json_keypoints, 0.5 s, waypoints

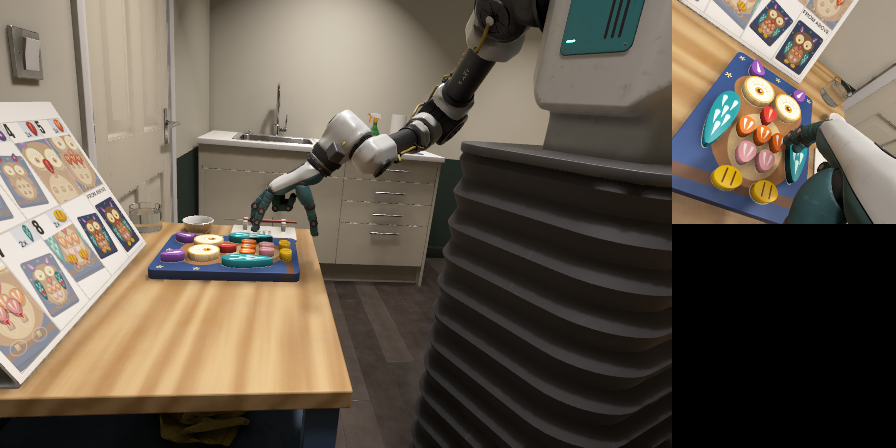R 294 -396 63, 1 0 -100, 87 -49 1, 96, tips 15 -12 123, 24 106 124, 7 106 126, -10 40 66, -21 39 59. Base. Camera 595 309 305, -49 -83 -28, -87 48 9
{"arm": {"points": [293.5, -396.2, 182.5, 244.0, -367.8, 62.1, 344.9, -424.9, 63.0], "thumb": [14.7, -11.8, 122.6], "index": [23.6, 106.1, 124.0], "middle": [6.6, 105.9, 125.8], "ring": [-9.6, 40.3, 65.9], "little": [-21.2, 39.5, 59.4]}, "base": [0.0, 0.0, 0.000]}

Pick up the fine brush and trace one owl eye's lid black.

{"arm": {"points": [292.5, -441.1, 182.5, 263.9, -408.3, 62.5, 321.2, -473.8, 62.5], "thumb": [14.7, 9.2, 124.2], "index": [23.6, 87.2, 125.6], "middle": [6.6, 88.7, 124.8], "ring": [-9.6, 40.3, 65.7], "little": [-20.8, 39.6, 58.7]}, "base": [0.3, 0.2, 0.000]}
